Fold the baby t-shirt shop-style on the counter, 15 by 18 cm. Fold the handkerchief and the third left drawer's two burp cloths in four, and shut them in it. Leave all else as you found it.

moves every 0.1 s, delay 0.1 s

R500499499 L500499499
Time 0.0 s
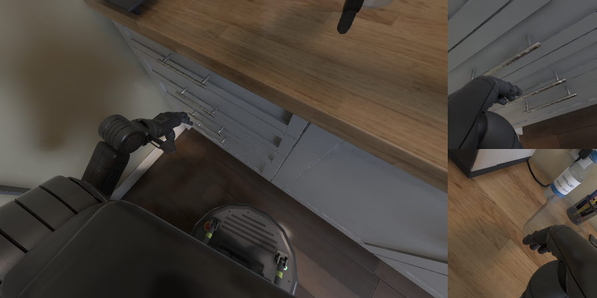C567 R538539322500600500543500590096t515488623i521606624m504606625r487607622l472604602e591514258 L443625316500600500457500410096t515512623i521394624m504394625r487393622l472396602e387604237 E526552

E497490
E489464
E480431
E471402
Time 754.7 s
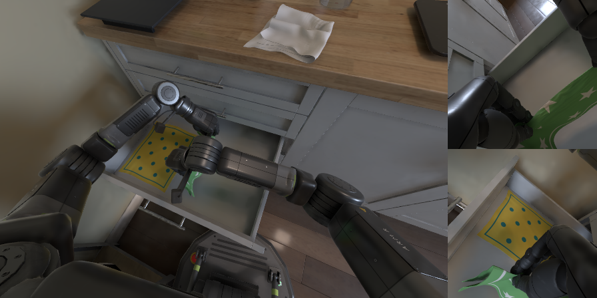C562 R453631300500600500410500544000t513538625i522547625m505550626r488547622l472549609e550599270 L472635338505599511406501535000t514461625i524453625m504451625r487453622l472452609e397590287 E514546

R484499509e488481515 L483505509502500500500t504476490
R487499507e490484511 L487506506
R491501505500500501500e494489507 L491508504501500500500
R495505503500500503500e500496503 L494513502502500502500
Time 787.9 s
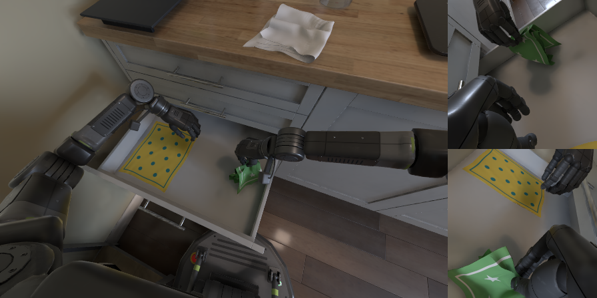C562 R507641310496600495415499553001t513535625i518550625m504551626r488548622l472549609e596562272 L453635336500600499403500524026t515474624i521433626m504433625r487432622l473430609e388587282 E514546

hold
R500499499
hold
hold
hold
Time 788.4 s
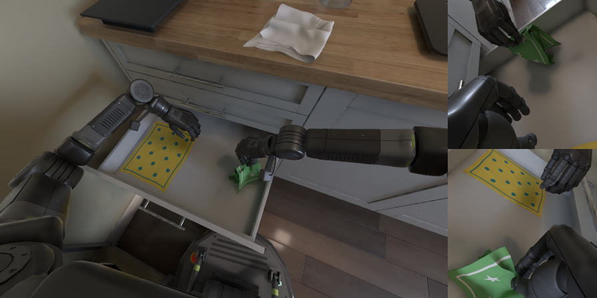C562 R507641310496600494415500553001t513535625i518550625m504551626r488548622l472549609e596562273 L453635336500600499403500524026t515474624i521433626m504433625r487432622l473430609e388587281 E514546

hold
R499495498500502500500
R498489496500504501500e502496500
R497482494499507501500
R496478494499510501500
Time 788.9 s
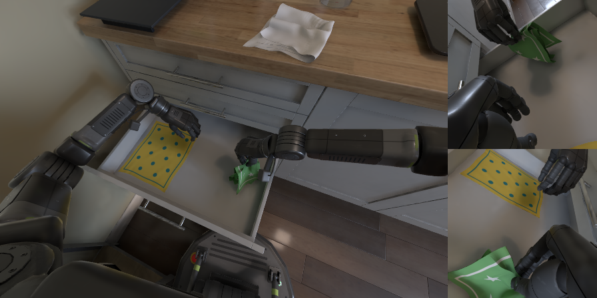C562 R506637308495600494418500557001t513535625i518550625m504551626r488548622l472549609e597560272 L452635336500600499403500524026t515474624i521433626m504433625r487432622l473430609e388587281 E514546

R495477492499512501500
R495480490499513501500
R496486490499513501500
R496492490498513502500
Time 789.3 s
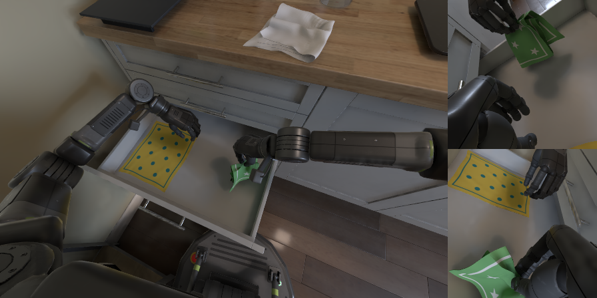C562 R504630305493599493429499571001t513535625i518550625m504551626r488548622l472549609e598562271 L452635336500600499403500524026t515474624i521433626m504433625r487432622l473430609e388587281 E514546

R496496489498513503500
R496497489499513503500
R497498489499514503500
R497498489499513503500
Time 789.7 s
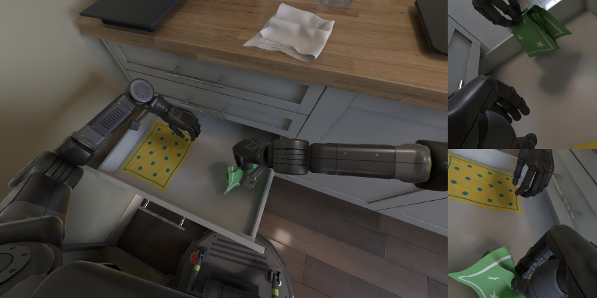C562 R502628301487599493444499583001t513535625i518550625m504551626r488548622l472549609e599568268 L452635336500600499403500524026t515474624i521433626m504433625r487432622l473430609e388587281 E514546

R497499488499513503500
R497499488499513503500e496513496
R497499488499513503500
R496498488499513503500
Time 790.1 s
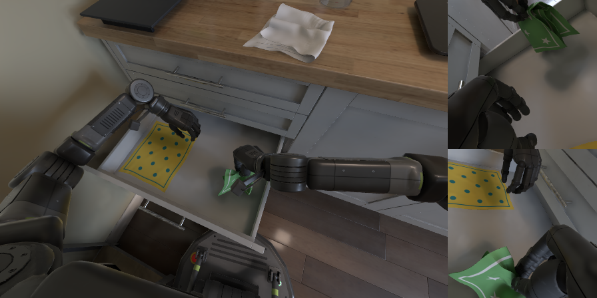C562 R500629297482598494460498592001t513535625i518550625m504551626r488548622l472549609e598575267 L453635337500600499403500524026t515474624i521433626m504433625r487432622l473430609e388587282 E514546

R496499487499513503500
R496499488499513503500
R497499488499513503500
R497499488499513502500
